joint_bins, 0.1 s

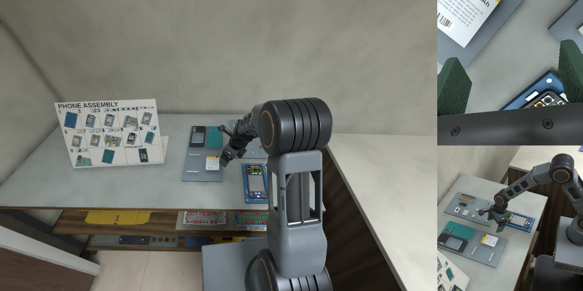R joints -2 29 110 23 32 -61, 524 53 71, 17 21 -96, 71 -71 -3, 90. Torso joints 513. Base. Head -6 47. Camera 19 158 691, 68 -7 -73, -11 -99 0

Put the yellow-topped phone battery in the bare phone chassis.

124 131 123 125 133 121 243 128 128 128 128 128 128
